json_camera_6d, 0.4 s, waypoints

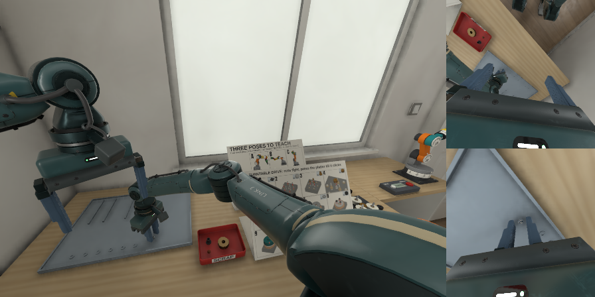R -263 322 612, 0 92 40, -29 38 -88, 24. L -210 105 302, 0 91 40, -74 27 -62, 110. Base. Camera 574, 0 -91 -40
{"right": {"position": [-0.263, 0.322, 0.612], "rotation": [0.957, 0.117, -0.266, -0.291, 0.383, -0.877], "gripper": 0.024}, "left": {"position": [-0.210, 0.105, 0.302], "rotation": [0.675, 0.298, -0.674, -0.738, 0.273, -0.618], "gripper": 0.110}, "base": [0.000, 0.000, 0.000]}

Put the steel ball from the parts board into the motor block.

{"right": {"position": [-0.263, 0.337, 0.619], "rotation": [0.957, 0.118, -0.265, -0.290, 0.385, -0.877], "gripper": 0.024}, "left": {"position": [-0.210, 0.105, 0.302], "rotation": [0.675, 0.298, -0.675, -0.738, 0.273, -0.618], "gripper": 0.110}, "base": [0.000, 0.000, 0.000]}
